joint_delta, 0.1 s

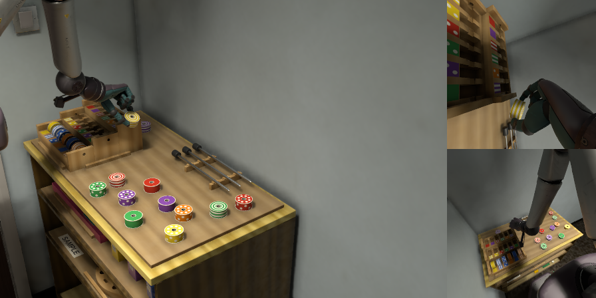R joints 1 50 13 125 2 -50 -54, 532 86 145, 49 -30 -82, 70 69 16, 27, tips 15 16 125, 16 73 125, 6 44 66, -10 42 58, -22 41 53. Torso joints 720. Base. Camera -114 -1224 784, 54 70 -46, 79 -61 0

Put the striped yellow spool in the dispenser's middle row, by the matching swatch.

R472417565519598565558485t501506499i501494499m500500501r500500500l500500500 B500500500
